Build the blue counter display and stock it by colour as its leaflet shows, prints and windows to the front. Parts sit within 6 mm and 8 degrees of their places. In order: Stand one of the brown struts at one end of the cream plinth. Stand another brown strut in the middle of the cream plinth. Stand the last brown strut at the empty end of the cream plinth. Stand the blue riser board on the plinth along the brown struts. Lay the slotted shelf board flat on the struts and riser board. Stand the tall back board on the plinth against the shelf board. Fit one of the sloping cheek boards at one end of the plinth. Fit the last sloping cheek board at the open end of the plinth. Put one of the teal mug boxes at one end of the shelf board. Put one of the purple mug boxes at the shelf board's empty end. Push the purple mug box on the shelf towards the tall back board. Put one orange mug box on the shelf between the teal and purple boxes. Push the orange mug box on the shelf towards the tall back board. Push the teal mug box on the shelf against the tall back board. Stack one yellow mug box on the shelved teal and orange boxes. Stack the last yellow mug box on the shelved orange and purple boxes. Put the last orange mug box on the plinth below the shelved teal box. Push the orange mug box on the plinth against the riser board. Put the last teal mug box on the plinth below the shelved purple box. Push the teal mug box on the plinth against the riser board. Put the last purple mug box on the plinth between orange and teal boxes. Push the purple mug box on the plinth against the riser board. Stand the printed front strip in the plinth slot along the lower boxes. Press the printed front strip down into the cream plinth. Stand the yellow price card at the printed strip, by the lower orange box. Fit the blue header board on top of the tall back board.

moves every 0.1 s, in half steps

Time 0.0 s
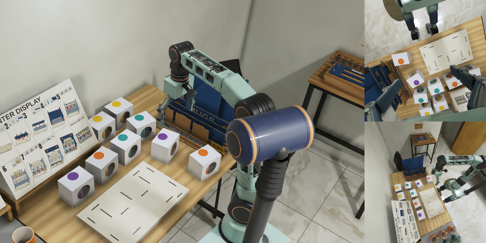C539 R516760568501600500431500427138e567691498

hold
R500496500
R500486500e500486500
R500472500e500470500
R500460500e500460500
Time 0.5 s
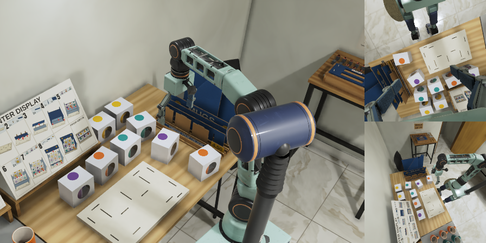C539 R516755569501600500431500427138e567688498

R500452500e500458500
R500448500e500458500
R500454500e500460500
R500460500e500460500
R500464500e500460500
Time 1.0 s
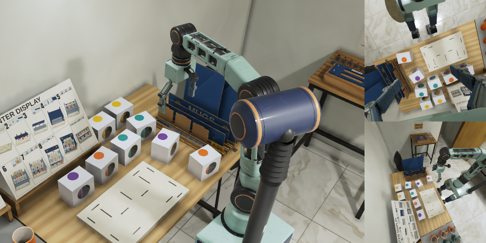C539 R516742569501600500431500427138e567676498

R500462500e500460500
R500462500e500460500
R500458500e500460500
R500460500e500460500
R500462500e500460500
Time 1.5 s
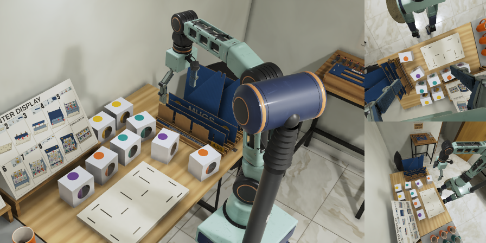C539 R516731568501600500431500427138e567665498

R500466500e500460500
R500472500e500460500
R500486500e500474500
hold
hold
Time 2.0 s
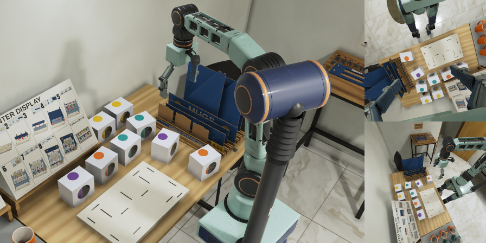C539 R516727568501600500431500427138e567657498

hold
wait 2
B501498502
B503494506
B505488512
B507482518
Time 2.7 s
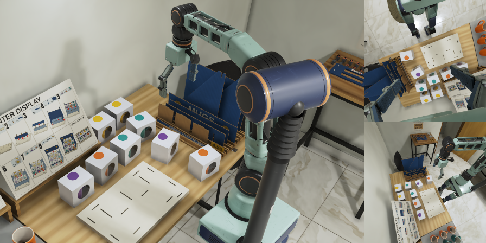C539 R515727570501600500433500426138e568657500

B509477523
B511474527
B513471531
B514468534
B515466536
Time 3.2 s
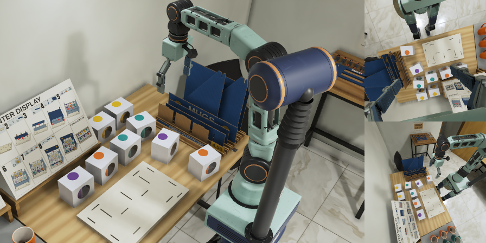C539 R512727577501600500441500419138e571657514

B515465537
B515465536
B514466534
B514468533
B513472530
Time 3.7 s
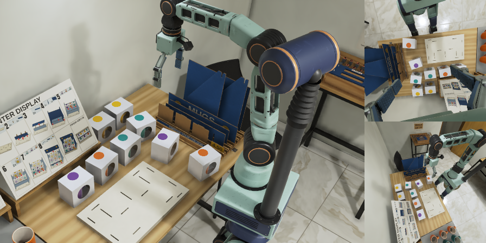C539 R506727587501600500453500412138e574657532

B511475527
B508479522
B506484516
B505489511
B502495506
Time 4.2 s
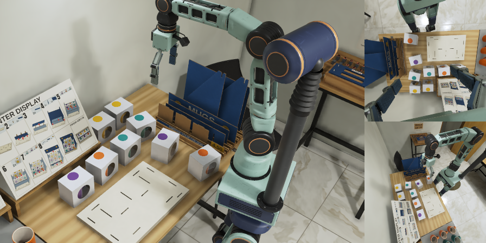C539 R502727591501600500460500409138e574657542

hold
hold
hold
hold
hold
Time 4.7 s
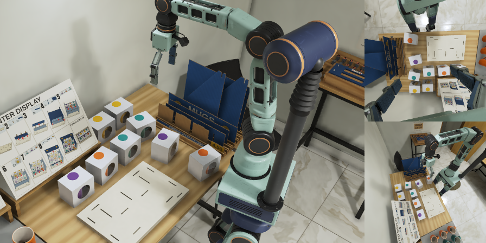C539 R502727591501600500460500408138e574657542

R500504503
R500512511
R500524520500502500500
R502534530503502500500
R503544540503502500500
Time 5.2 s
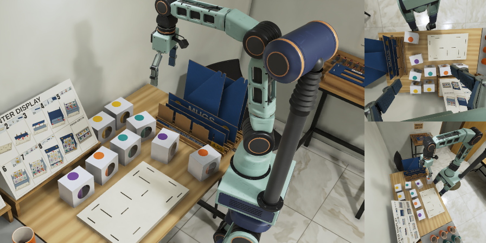C539 R502732595501600501459501409138e572658543

R506554548503504500500e483504514
R512566556e485504521
R520574562504504501500e482506524
R526582565504506501500e480508526
R535588567501506501500e482510533
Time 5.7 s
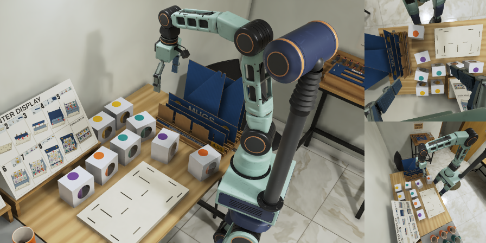C539 R507750611501600503455503411138e566659549

R543592567501506501500e485510538
R553596566503506503500e489510543
R560596559503506503500e493510544
R567596552501508501500e498512548
R568592544501508501500e505514549
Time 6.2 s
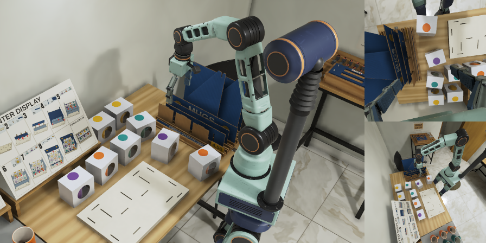C539 R522777627500600503450502413138e562663561

R573588537501508504500e510514549
R571582527501506504500e513514547
R570576520501506504500e517514545
R562568513501508504500e520514542
R557560508e522512538
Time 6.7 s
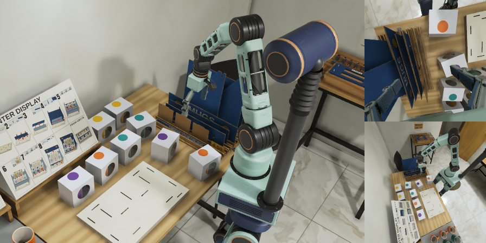C539 R540799635496600503444501417138e566667575

R550550504501506501500e520512531
R541540501501506501500e519510524
R533530498500504503500e516508521
R523520500e511504514
R513512498501502501500e507502507
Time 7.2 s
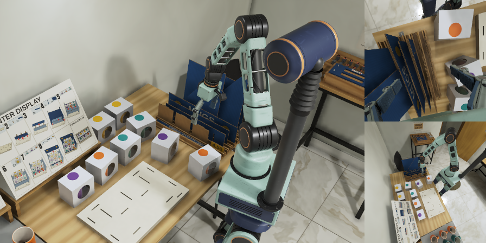C539 R551809635494600504441500419138e571670582

R504506499e503502503
hold
hold
R500508500499500499460
R500516500500500500460
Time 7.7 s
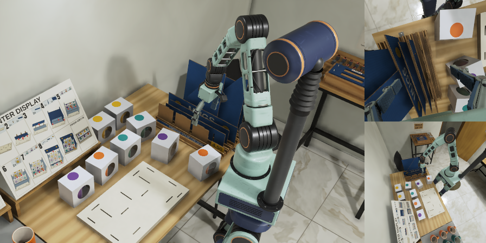C539 R551811634494600504441500419137e571670583

R499514501500500500460
R500504500500500500460
R500500500500500500460
R500500500500500500460
R500500500500500500460
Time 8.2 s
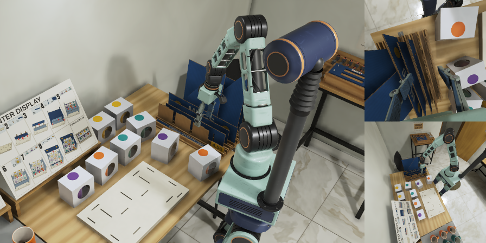C539 R551812635494600504441500419072e571671584

R500500500500500500460
R500500500500500500460
R500500500500500500470
hold
hold
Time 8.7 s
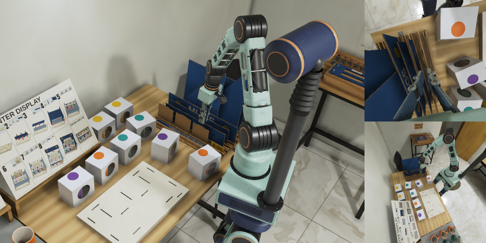C539 R551812635494600504441500419013e571671584

R499510499501500499500
R493526496503502497500
R493538496
R494542497501502499500
R500540500501502499500
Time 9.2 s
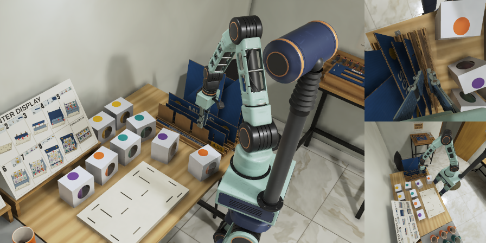C539 R550820634496600505440502420013e567674588

R500534500
R499524501
R500510500
hold
R500500500500500500487
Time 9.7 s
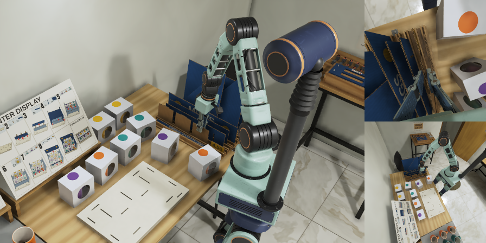C539 R550825634496600506440503420013e566677591

R500500500
hold
hold
hold
hold
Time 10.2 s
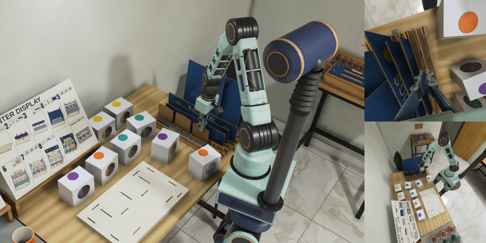C539 R550825634496600506440503420003e566677591

R500480500
R499458499
R497444494
R491440486501500499500
R477434461
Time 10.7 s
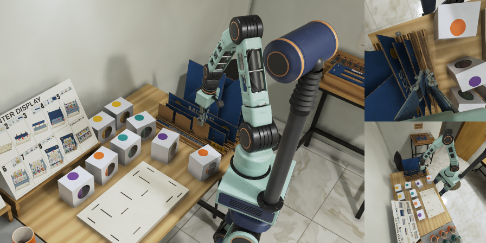C539 R549814633496600507440503420003e567671582

R463432435501500496500
R448442413
R439458402499500499500
R432470398
R430474398496498501500
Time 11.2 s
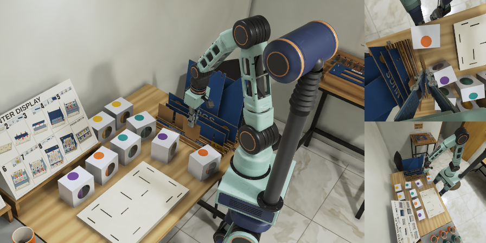C539 R535800609498600508439505421003e567661559

R428480402
R424486400496500501500
R420496402
R417504402
R417510408497500503500
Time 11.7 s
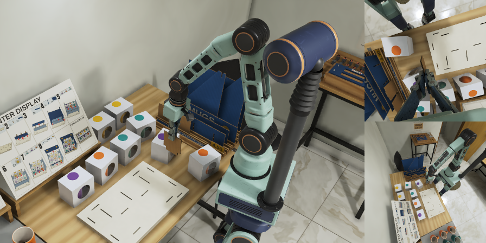C539 R514797583498600507440504420003e564660550

R414514408
R414518408497500503500
R416520409
R416520409497500503500
R416520409
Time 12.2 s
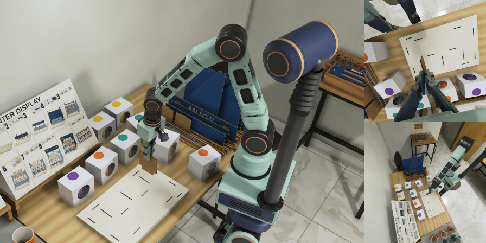C539 R491802558497600506440503420003e549665546

R417520410497498503500
R416520409
R418520412497500503500
R418522412
R424530417
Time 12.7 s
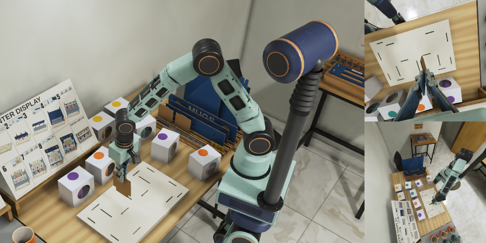C539 R468807533496600504440501420003e531675537

R433536429
R456544454499500504500
R476548476
R491542492e476524502
R499530499
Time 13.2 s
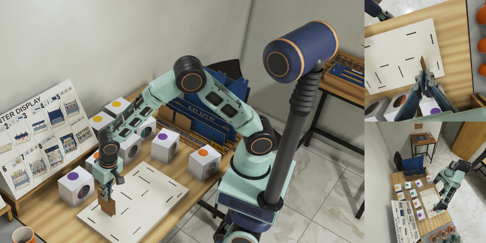C539 R457819521495600504440500420003e520685531

R500516503
hold
hold
hold
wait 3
R500500503
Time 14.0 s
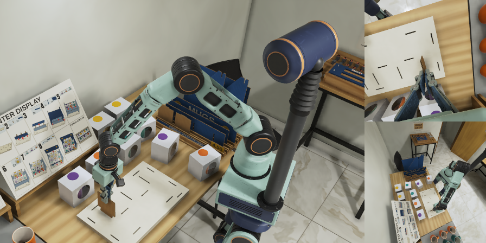C539 R457821522494600504440500420003e519686531

R499500507
R496500510500498500500
R496500510
R499502507
R500504503
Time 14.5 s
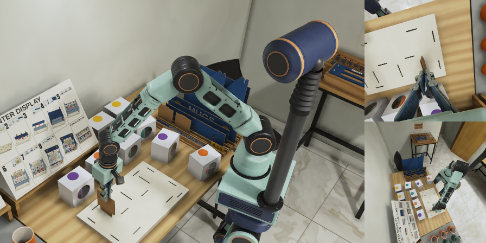C539 R457821524494600504441500419003e519687533

R500506500
R499508499
R499508499
R500510500
R501512501
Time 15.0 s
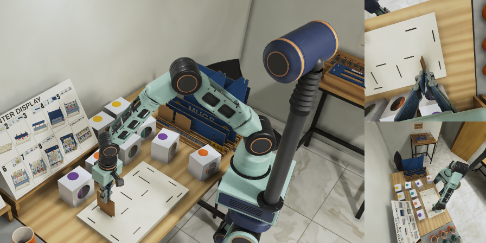C539 R457823524494600504441500419003e518688532

R501512501
R500512500
R500512500
R500510500
R500508500
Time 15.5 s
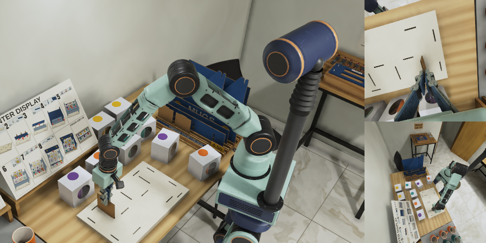C539 R457826524494600504441500419003e516690532

hold
hold
R500502500500500500510
R500502500500500500506
hold
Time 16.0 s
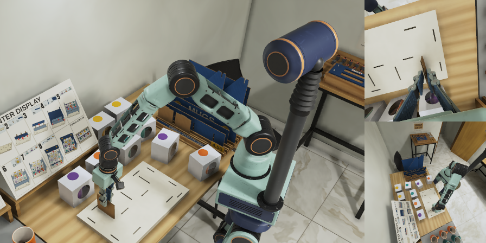C539 R457827524494600504441500419012e516690532

hold
R500496500
R503478500
R504458501
R509446508
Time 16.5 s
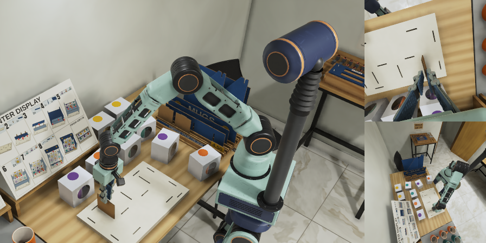C539 R457821524494600504441500419012e518687532

R517448525
R535460556500500497500
R548470586
R556480603
R561486610
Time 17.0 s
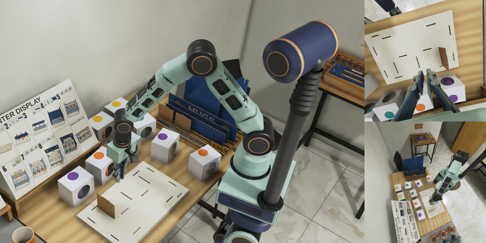C539 R469812544495600504441500419012e529677542

R563490610500500497500
R562490611
R561490610
R562492611500502497500
R562492611
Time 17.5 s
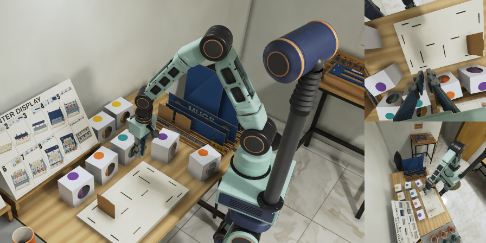C539 R486809575496600503440500420012e541671556

R563492612
R565492611
R562494608503500500500
R563494610
R563494612501500501500
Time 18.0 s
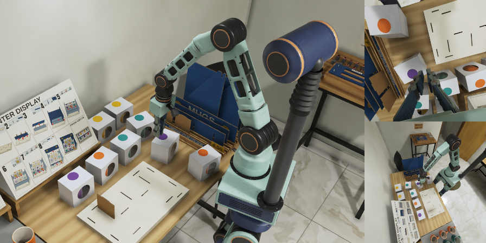C539 R504807605496600503440500420012e551670569

R563494610
R565494611503500500500
R563494610
R565496611503502500500e536516552
R563502607
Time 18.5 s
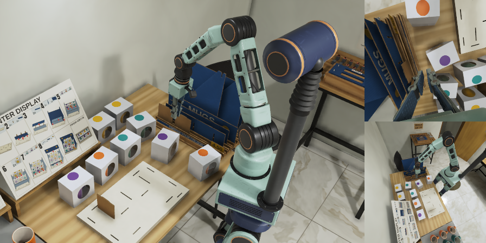C539 R521806635495600504440500420012e561672582

R558508598501500501500
R545522574
R529534551
R513536524
R504528507
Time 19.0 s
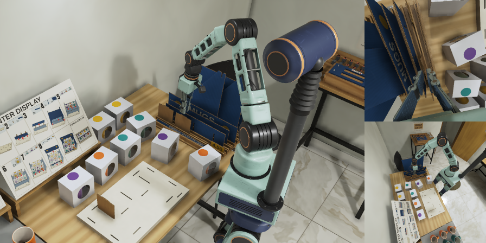C539 R530813650494600503440499420012e565680594

R500516500
hold
hold
hold
R500500500
R500504500
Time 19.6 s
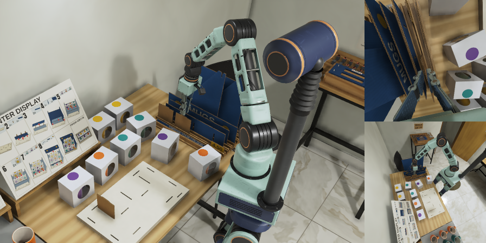C539 R530814650495600504440500420012e565681595

R503516503499500501500
R503528506497500503500
R501536504497502503500
R500536500
R500532497499500501500
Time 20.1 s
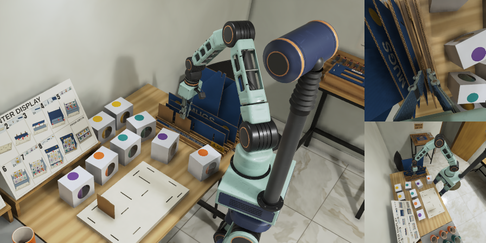C539 R530822651493600502439498420012e565685600

R500524500
R501514501
R500504500
hold
R500500500500500500488
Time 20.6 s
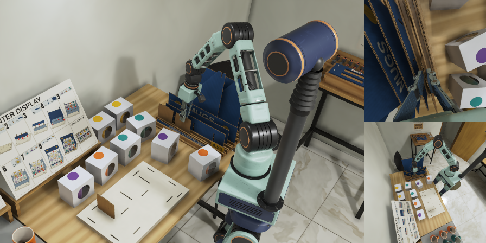C539 R530825650493600502440497420012e564687602

R500500500
hold
hold
hold
hold
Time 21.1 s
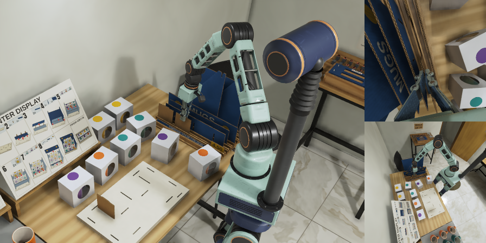C539 R530825650493600502440497420003e564687602

hold
hold
R500478500
R500458500
R499444496501500499500
R494438486
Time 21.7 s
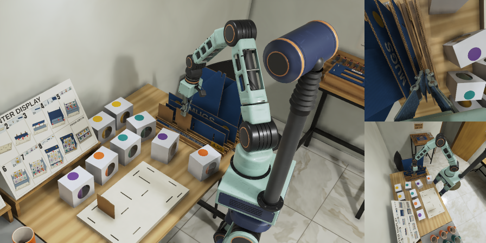C539 R530816650493600503440498420003e565683598

R480426463501500499500
R467418440501500496500
R455426417501498496500
R445442404500498497500
R441462397
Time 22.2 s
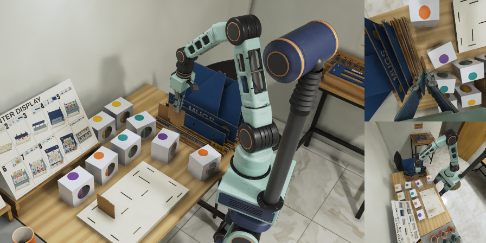C539 R519797630495600505440501420003e564669578

R439476393499500499500
R439492390
R437500388
R439508390
R438514389
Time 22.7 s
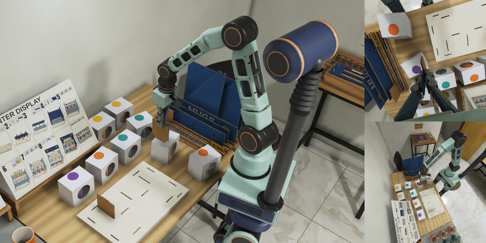C539 R503796600496600505440502420003e559665564

R438520389
R439524390
R439526390
R439526390
R441526392e454518475
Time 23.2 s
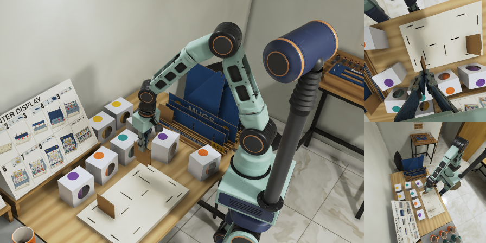C539 R486803570496600505440502420003e547667555

R442530393
R444536397
R451540410
R467548440
R484552470
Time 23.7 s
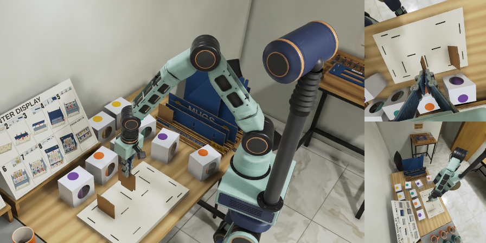C539 R474814547496600505440502420003e532675547

R494544492
R499532499
R500516500
hold
hold
hold
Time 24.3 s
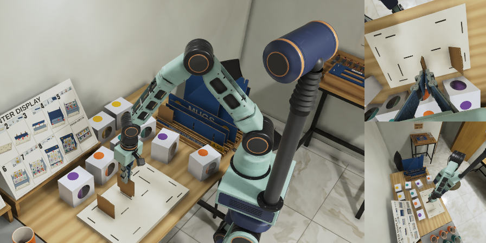C539 R473820547495600505440501420003e527679546

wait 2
R500502500500498500500
R501506499
R501508499
R501508499
R501506499
